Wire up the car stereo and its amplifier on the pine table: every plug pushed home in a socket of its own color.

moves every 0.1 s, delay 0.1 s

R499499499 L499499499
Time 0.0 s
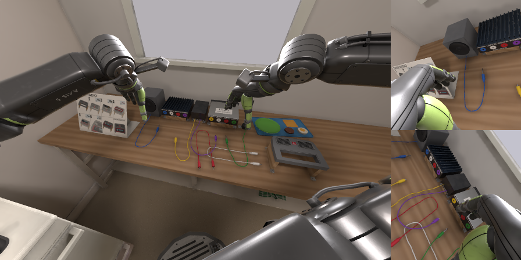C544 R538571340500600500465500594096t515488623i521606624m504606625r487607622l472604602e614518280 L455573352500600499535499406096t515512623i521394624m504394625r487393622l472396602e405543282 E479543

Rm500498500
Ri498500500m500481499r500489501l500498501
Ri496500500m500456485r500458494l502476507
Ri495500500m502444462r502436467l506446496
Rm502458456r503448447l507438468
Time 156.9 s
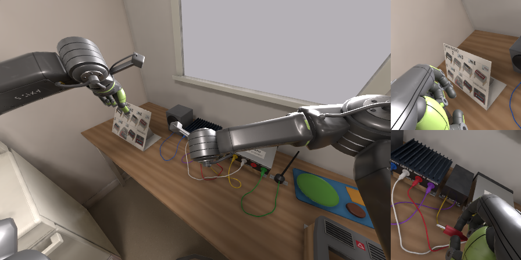C538 R514602334485598514563499578000t518536605i519556607m507545563r490543556l478542551e579539297 L442562356508598516553510416010t517471606i518435608m506457574r490460566l479461560e387536289 E511538

R529508496500518499500
R529509496500518499500
R528510497501518500500
R528511497501518500500e508506499
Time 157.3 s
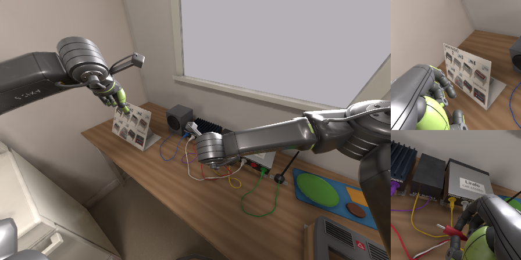C539 R528607333490598519584498554000t518536605i519556607m507545563r490543556l478542551e584542296 L442562356508598516553510416010t517471606i518435608m506457574r490460566l479461560e387536289 E511538

R528512497500519500500e504497498
R527512497500519500500e502494498
R526512497501518500500e500493498
R525513497501518500500e499496499
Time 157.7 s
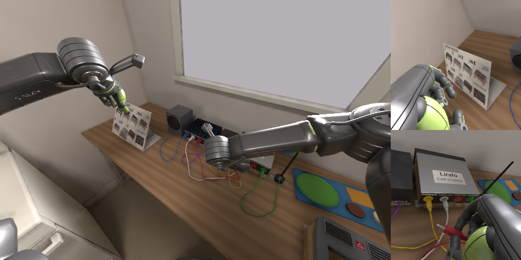C539 R538612332495598521595498532000t518536605i519556607m507545563r490543556l478542551e585541296 L441563356508598516553510416010t517471606i518435608m506457574r490460566l479461560e387536289 E511538

R523513497500518500500
R521514497500518499500
R518514497501519499500
R515514497501519500500
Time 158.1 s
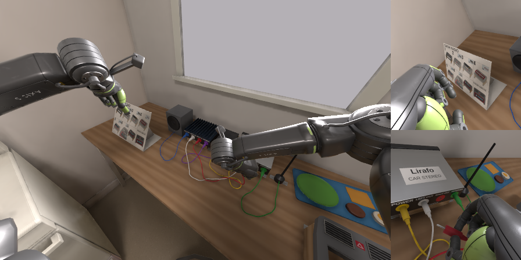C538 R548618331501597523600498505000t518536605i519556607m507545563r490543556l478542551e586542295 L441563356508598516553510416010t517471606i518435608m506457574r490460566l479461560e387536289 E511538

R511513497501518500500
R508514497500518499500
R506514496500518499500
R504514496501518500500
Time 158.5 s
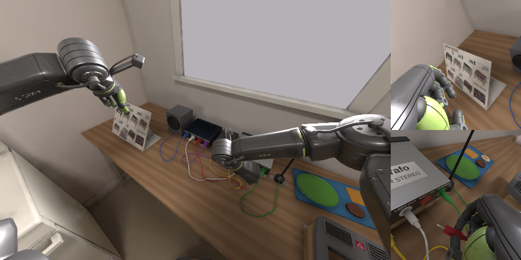C538 R554625330508597522597497477000t518536605i519556607m507545563r490543556l478542551e586549297 L441563356508598516553510416010t517471606i518435608m506457574r490460566l479461560e387536289 E511538

R503512496501518500500
R504509497501518500500
R506507498500516500500
R507504499500514500500
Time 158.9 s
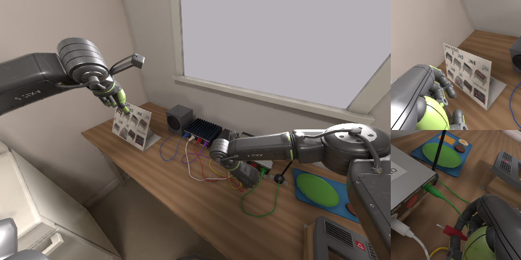C539 R555631329514597520587497451000t518536605i519556607m507545563r490543556l478542551e584555298 L441563356508598516553510416010t517471606i518435608m506457574r490460566l479461560e387536289 E511538

R505501500500508500500
hold
hold
hold
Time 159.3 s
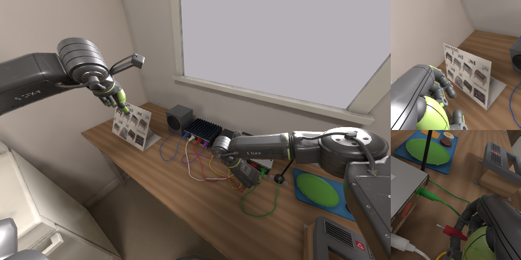C539 R557632329517597517580497440000t518536605i519556607m507545563r490543556l478542551e584557298 L441563356508598516553510416010t517471606i518435608m506457574r490460566l479461560e387536289 E511538

R507500506
R513500514499500501500
R516499517498500501500
R515499516498499501500
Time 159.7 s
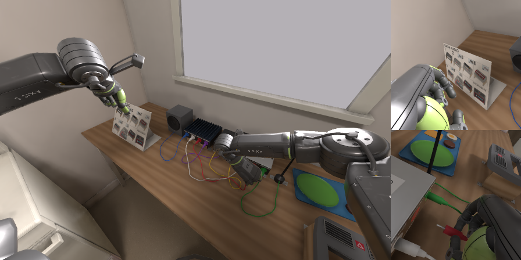C539 R561632333516597516580497440000t518536605i519556607m507545563r490543556l478542551e585557298 L441563356508598516553510416010t517471606i518435608m506457574r490460566l479461560e387536289 E511538

R511499512
R507499508
R504499504
hold
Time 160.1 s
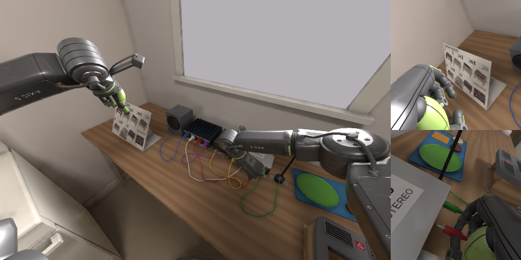C539 R565632338515598515580497441000t518536605i519556607m507545563r490543556l478542551e585557298 L441563356508598516553510416010t517471606i518435608m506457574r490460566l479461560e387536289 E511538

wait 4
R500499499
hold
hold
R501499500
R502499501
R502499502
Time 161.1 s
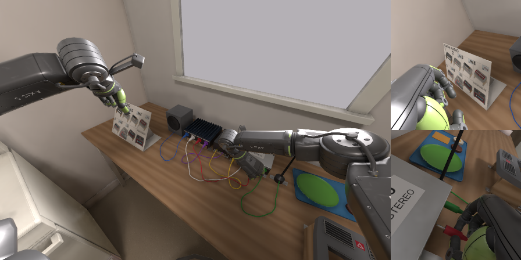C539 R565632338515598515581497441000t518536605i519556607m507545563r490543556l478542551e585557298 L441563356508598516553510416010t517471606i518435608m506457574r490460566l479461560e387536289 E511538

R503499502
R503499502
R504499503
R504499505
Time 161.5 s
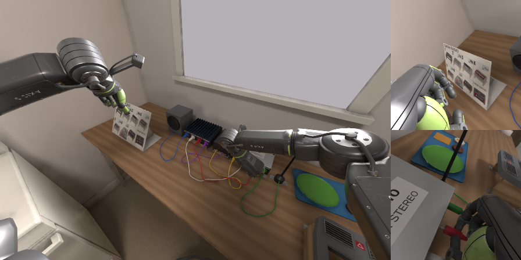C539 R566632339515598515581497441000t518536605i519556607m507545563r490543556l478542551e585557298 L441563356508598516553510416010t517471606i518435608m506457574r490460566l479461560e387536289 E511538

R505499506
R506500508
R506500510
R505500511
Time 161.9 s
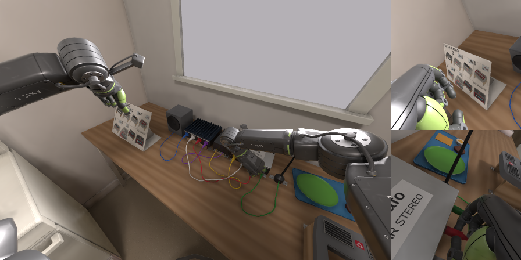C538 R567632342515598515581497441000t516536605i519557607m507545563r490543556l478542551e585558299 L442562356508598516553510416010t517471606i518435608m506457574r490460566l479461560e387536290 E511538

R505500512
hold
R505500510
hold
